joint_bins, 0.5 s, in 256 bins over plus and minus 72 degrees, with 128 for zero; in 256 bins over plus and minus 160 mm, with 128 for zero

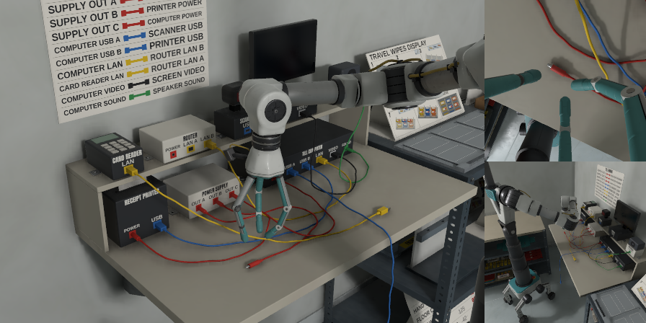R joints 52 47 -60 99 -114 91 -15, 492 -177 933, 3 6 -100, -50 -86 -6, 36, tips 0 -43 200, 13 8 200, -13 8 200. Torso joints 482. Base. Camera 107 860 1621, 35 -84 -42, -93 -38 -1

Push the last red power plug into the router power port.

124 126 126 123 124 121 126 53 128 128 128 128 128 128 128 128 128 128 128 128 128
